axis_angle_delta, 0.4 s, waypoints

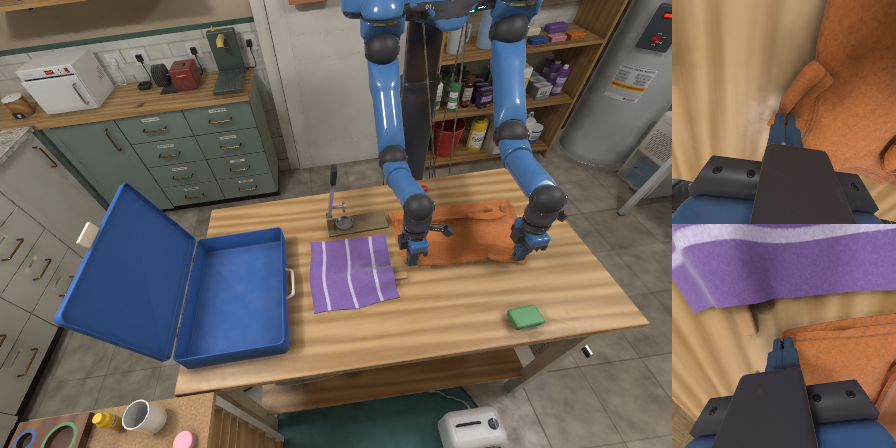R 651 -243 19, 7 0 -100, -100 0 -7, 3. L 698 72 25, 7 0 -100, -100 0 -7, 3. Base. Camera 1165 -481 837, -66 2 -75, 13 99 -8

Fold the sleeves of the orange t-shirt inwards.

right position: -0.9 0.1 1.5; rotation: 0.00 -1.00 0.06 7.3; gripper: 0.2
left position: -1.3 0.0 2.0; rotation: 0.00 -1.00 0.00 7.4; gripper: 0.1
base: 0.0 0.0 0.0
